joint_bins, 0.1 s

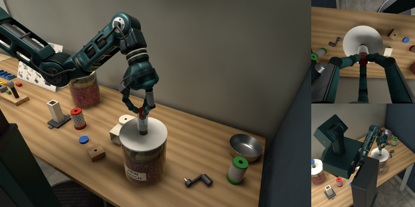R joints 99 42 87 -30 -99 -144, -53 -510 307, 0 1 -100, 84 54 0, 17, tips 0 -16 152, 14 8 151, -16 9 152. Torso joints 780. Base. Camera -533 -532 671, 81 -3 -58, -4 -100 0

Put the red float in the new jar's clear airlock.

128 127 128 128 129 128 5 128 128 128 128 128 128 128 128 128 128 128 128 128
